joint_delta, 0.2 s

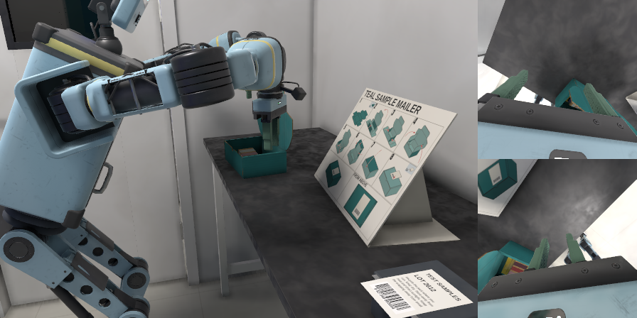R joints 133 44 -97 101 -80 91 -84, 516 -221 982, 1 0 -100, -64 -77 0, 35. L joints 131 36 -91 67 -83 100 -123, 622 289 1032, 0 0 -100, 43 -90 1, 110. Torso joints 387. Base. Camera 244 -1121 1235, 19 94 -30, 98 -21 -5

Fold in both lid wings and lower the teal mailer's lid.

R501497500502500501505500 L500505501504500499499500 B493511524
